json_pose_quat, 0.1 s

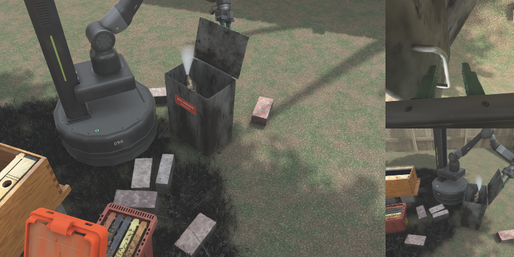R 676 -138 576, -18 -61 -77, 82 33 -46, 36. Camera -117 -1586 1471, 27 67 -69, 92 -40 -2
{"arm": {"position": [0.676, -0.138, 0.576], "rotation": [0.078, 0.476, 0.812, -0.327], "gripper": 0.036}}

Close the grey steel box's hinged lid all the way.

{"arm": {"position": [0.674, -0.142, 0.575], "rotation": [0.082, 0.476, 0.811, -0.329], "gripper": 0.006}}
